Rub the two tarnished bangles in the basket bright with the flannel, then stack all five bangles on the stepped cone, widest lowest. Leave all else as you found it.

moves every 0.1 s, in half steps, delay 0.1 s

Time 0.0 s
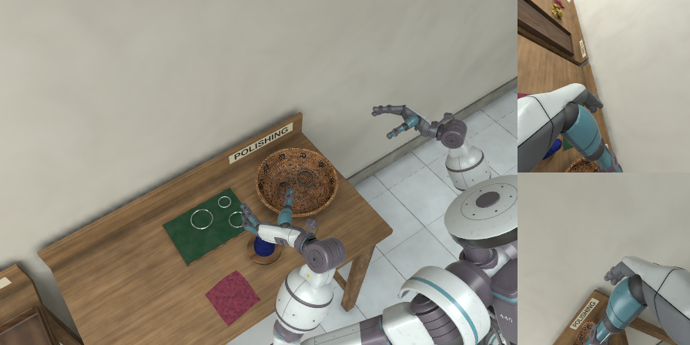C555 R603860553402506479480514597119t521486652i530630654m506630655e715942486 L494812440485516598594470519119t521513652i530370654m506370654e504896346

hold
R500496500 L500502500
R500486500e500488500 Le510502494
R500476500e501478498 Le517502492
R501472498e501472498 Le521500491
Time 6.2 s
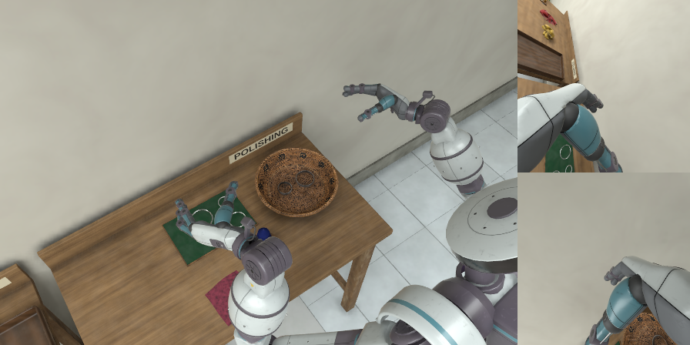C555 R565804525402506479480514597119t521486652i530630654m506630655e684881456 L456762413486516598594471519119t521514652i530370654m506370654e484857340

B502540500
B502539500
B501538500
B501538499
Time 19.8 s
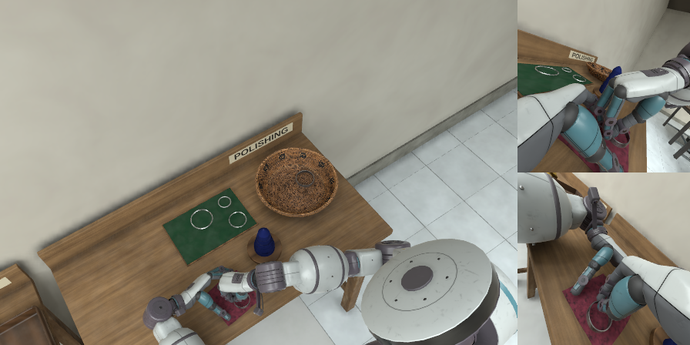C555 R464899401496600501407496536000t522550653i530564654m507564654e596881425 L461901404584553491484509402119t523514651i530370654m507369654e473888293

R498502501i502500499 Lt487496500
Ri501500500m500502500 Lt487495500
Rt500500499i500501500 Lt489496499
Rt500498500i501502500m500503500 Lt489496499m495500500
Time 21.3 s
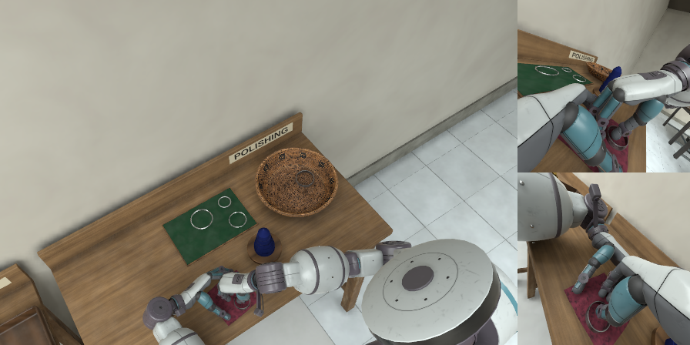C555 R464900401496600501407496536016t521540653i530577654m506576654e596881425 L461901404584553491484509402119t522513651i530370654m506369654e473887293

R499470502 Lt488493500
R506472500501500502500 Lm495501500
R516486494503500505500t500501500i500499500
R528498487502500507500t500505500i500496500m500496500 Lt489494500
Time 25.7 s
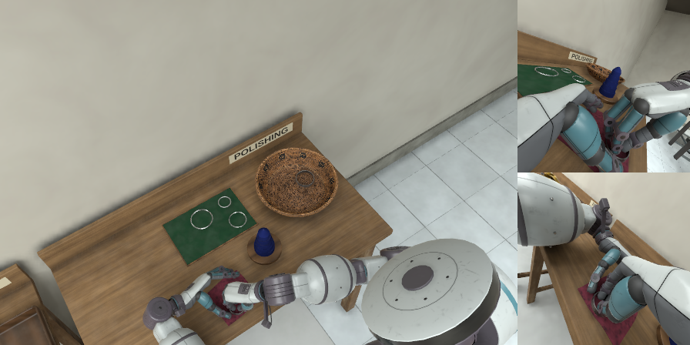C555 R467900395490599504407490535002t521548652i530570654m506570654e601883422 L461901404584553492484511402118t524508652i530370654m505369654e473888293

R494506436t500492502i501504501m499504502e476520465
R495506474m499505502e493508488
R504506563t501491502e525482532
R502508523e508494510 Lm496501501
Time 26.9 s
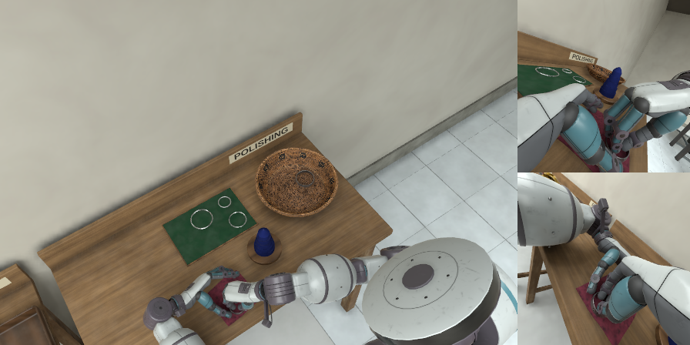C555 R467899396490599504407489535004t521546652i530571654m506570654e601883422 L461901404584553492484511402116t524506653i530370654m506369655e473888293

R494508436t501487503e476520465
R496508476t502487503i501506502e493508488
R504508563m499508503e525484532
R500508523t502486503i500506502m499509503e508496508
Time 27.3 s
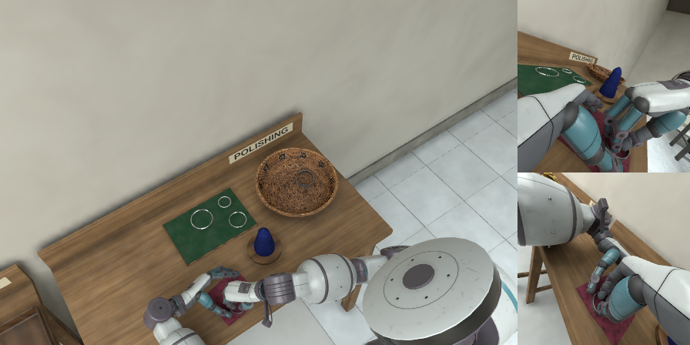C555 R467899396490599504407489535004t521546653i530571654m506570654e601883422 L461901404584553492485511402116t524506653i530370654m505369655e473888293

R494508436e476520465 Lt493501499
R498508477m499509504e495508488
R506508564t502485503e527482532 Lm496499500
R500508523m499510504 Lt494499500
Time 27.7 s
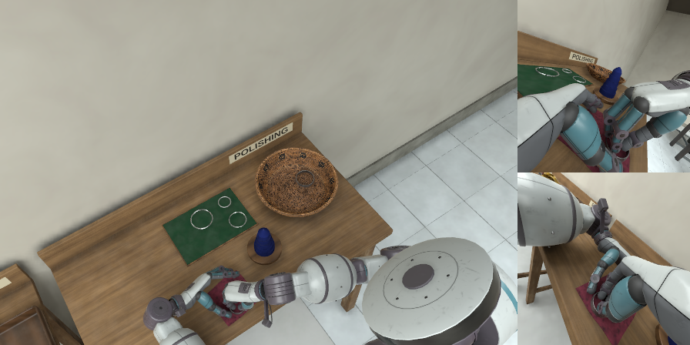C555 R468899399490599504407489536004t521546653i530571654m506570654e603882425 L461901404584553492484511402116t524505653i530370654m505368654e473888293

R492508436t502484503
R497508474 Lt494499500
R506508564 Lt494498500
R502508523t502483503m499511504e509492513
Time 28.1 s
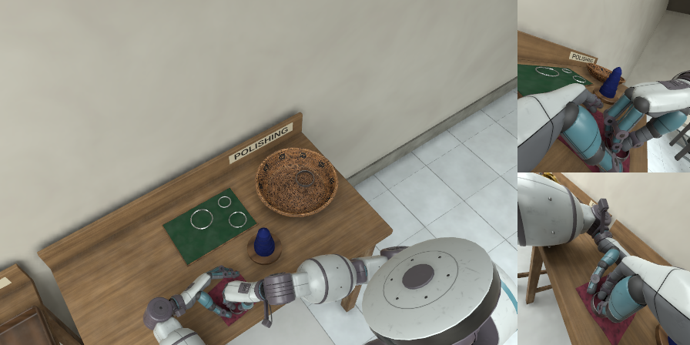C555 R467899396490599504407489535004t521546653i530571654m506570654e601883422 L461901404584553492484510402116t524506653i530370654m505369654e473888293

R494508436i501507502e477516471 Lt493502499m497503501
R496508476t503482503
R504508563
R502508523m498512504
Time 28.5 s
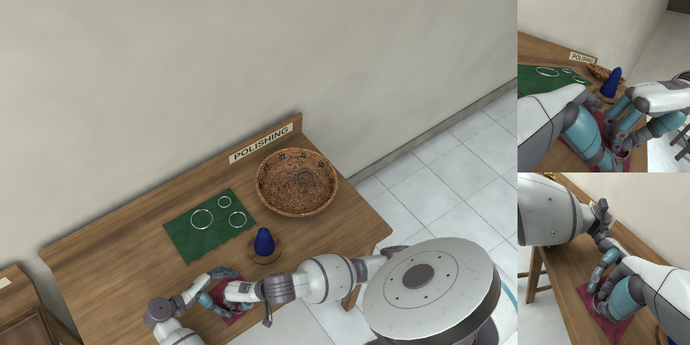C555 R467899396490599504407489535004t521546653i530571654m506570654e601883422 L461901404584553492485511402116t524506653i530370654m506369654e473888293

R494508436t502481504
R496508476e492506490
R505508568m498513504e527478538
R505508557t503480503
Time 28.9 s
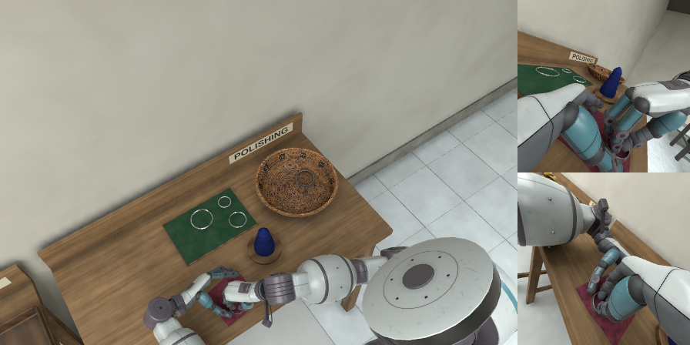C555 R467899399490599505407489536004t521546653i530571654m506570654e603881425 L461901404584553492484510402115t524505653i530370654m505368655e473888293

R500508485
R495508457m498514504 Lm497502501
Rt503479504i501508503
hold
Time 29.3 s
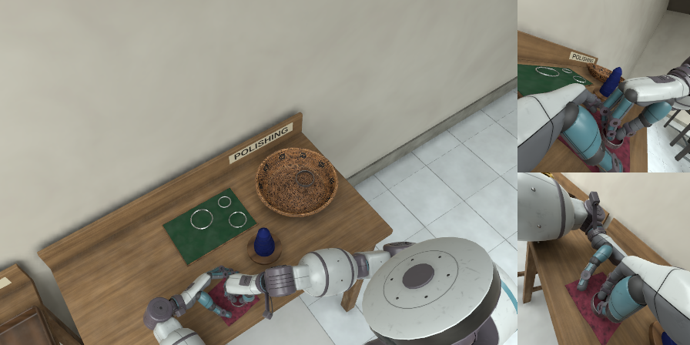C555 R468899400490599504407489536004t521546653i530571654m506570654e603882424 L461901404584553493485510402116t524507652i530370654m506370655e473888293

Rm498515505 Lm496503500
R500508500t503479503i502509502
Rt503478503
R500508500i502509502m498516505
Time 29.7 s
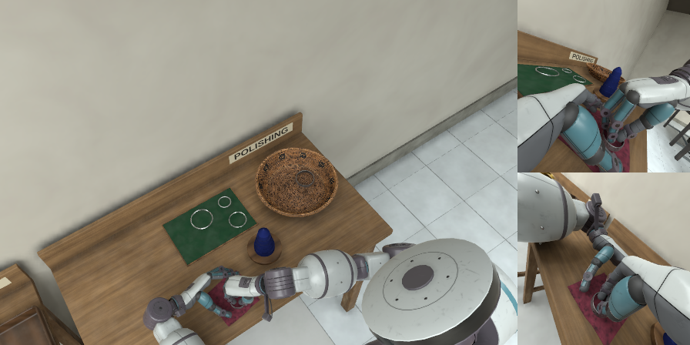C555 R468899399490599504407489536004t521546653i530570655m506570654e602882423 L461901404584553492485510402116t524506652i530370654m506370655e473888293

R502508523i502510502
R506506553t504477503
R500506506m498516506
R489508418m498517506e469522461
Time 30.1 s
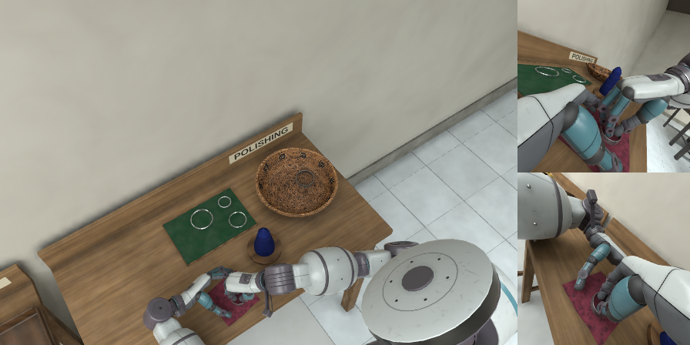C555 R468899404490599504407489535004t521546653i530570654m506570654e604881425 L461901404584553492484510402116t524506653i530370654m506369654e473888293

R493506442t504476504i501511503e480514476
R505506551e519484528
R505506551t504475504m498517506
R495508449m498518506
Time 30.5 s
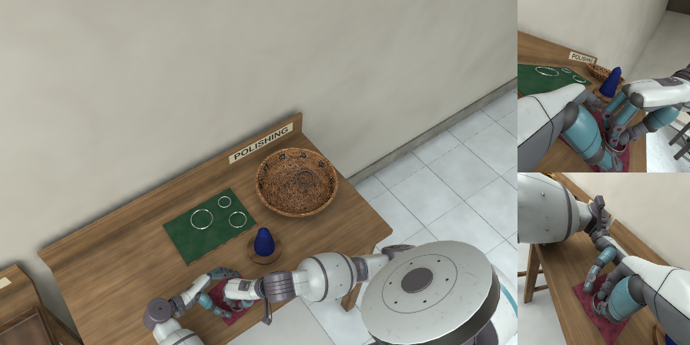C555 R468899400490599504407489535004t521546652i530571654m506571654e603882424 L461901404584553492484511402115t524504653i530370654m505368654e473888293

R493506448t504474504 Lm497502501
R503506549 Lt494498500
R503508549t504473504i500511502e518486526 Lm497502500
R495508449e480512476
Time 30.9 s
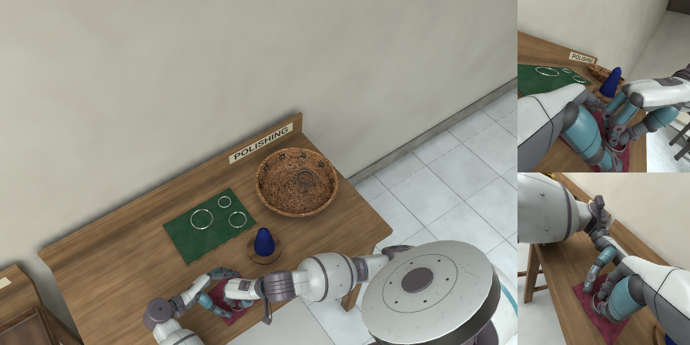C555 R467899400490599504407489535004t521546652i530571655m506571654e603882424 L461901403584553492484511402114t524504653i530370654m505368655e473888293

R495506451
R503506549t504472504i501511503m498519506
R504508547i501511503
R495508449t505471504
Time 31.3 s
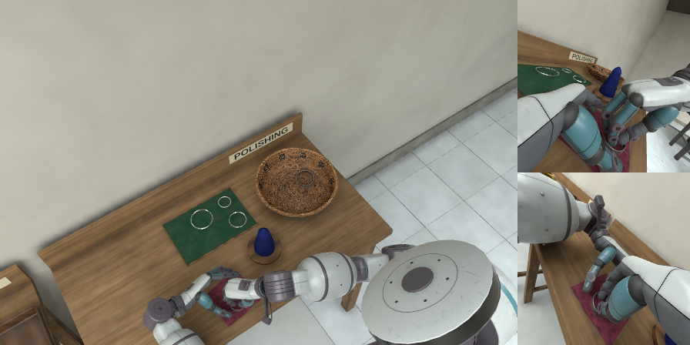C555 R468899400490599504407489535005t521546653i530572654m506571654e603882424 L461901404584553492484510402114t524504653i530370654m506369654e473888293

R495508451e483514479
R503508551e519484530 Lm496499501
R503508549t505470504m498520506e516486525
R495508449e481514472 Lt493501500
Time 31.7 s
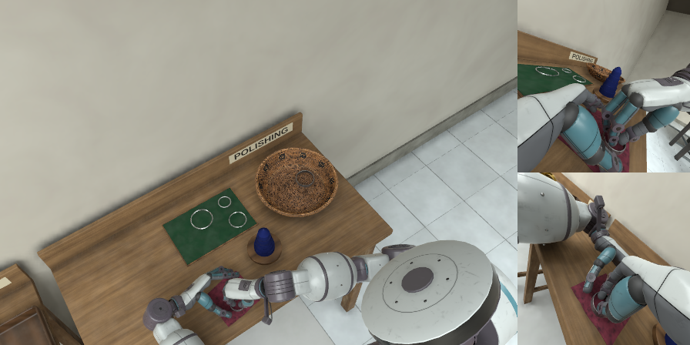C555 R467899400490599504407489535005t521546653i530572654m506571654e603882424 L461901404584553492484510402115t524504653i530370654m506369654e473888293

R495508451t505469504
R503508551 Lt494498500
R504508547 Lm496500500
R495508449t505468504m498521506
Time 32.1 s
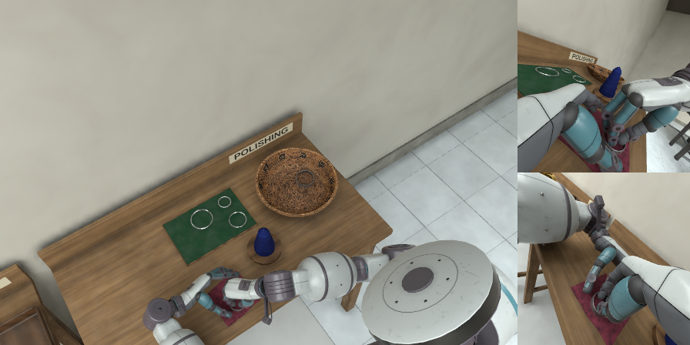C555 R467899400490599504407489535005t521546653i530571654m506571654e603882424 L461901404584553492484511402114t524504654i530370654m505368655e473888293

R495508451i502511503 Lt494499500
R503508551e519484530 Lm496499501
R503508549e517484529 Lt494499500m496500501
R497508449e480514474
